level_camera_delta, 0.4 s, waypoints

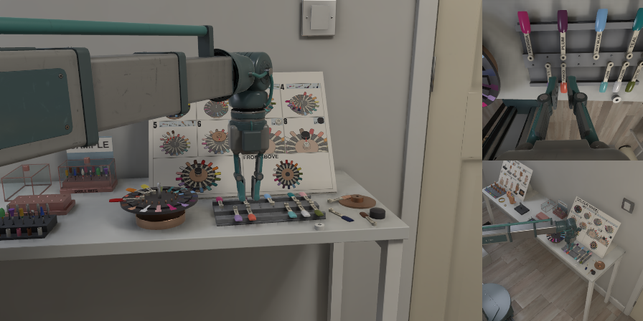R 10 268 795, 0 100 0, 99 0 15, 14. Base. Camera 323, 0 25 97, 100 1 0

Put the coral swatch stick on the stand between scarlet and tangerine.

R501528499500502499500
